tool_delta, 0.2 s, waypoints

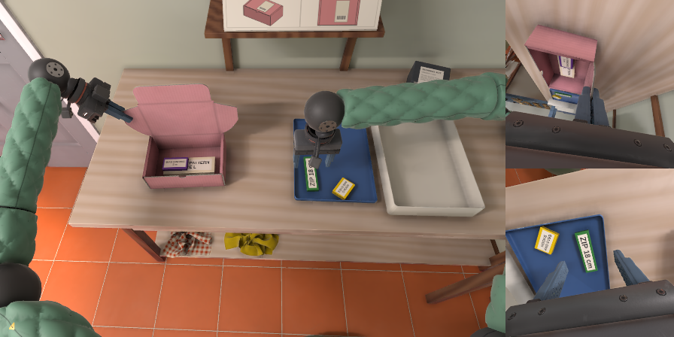R 137 735 460, 0 100 0, -100 0 -1, 76. L -385 689 597, 65 76 1, -3 0 100, 2. Base. Camera 856, -3 86 52, 100 3 0

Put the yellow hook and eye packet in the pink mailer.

R505474500500500518500 L501500501500500500498 B500500500
